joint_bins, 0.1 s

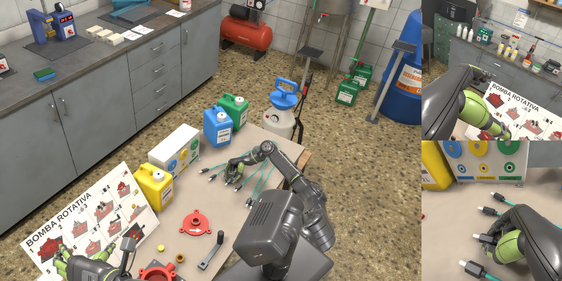R joints 38 49 -20 62 101 -77 -12, 524 -347 12, -23 66 -71, 96 28 -6, 4, tips 16 34 124, 17 62 124, 6 44 64, -10 42 56, -22 41 51. L joints 30 87 37 144 75 -101 117, 333 340 406, 79 -33 -52, -48 -86 -18, 96, tips 15 12 123, 21 -106 124, 4 -106 125, -13 -107 122, -28 -104 102. Torso joints 351. Base. Camera -193 432 1180, 55 -50 -66, -64 -76 4

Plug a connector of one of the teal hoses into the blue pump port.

128 128 128 128 128 128 128 0 128 133 126 129 124 126 128 128 128 127 129 128 128 128 128 128 128 128 128 128 128 128 255 128 128 128 128 128 128 128 128 128 128 128 128 128 128 128 128 128 128 128
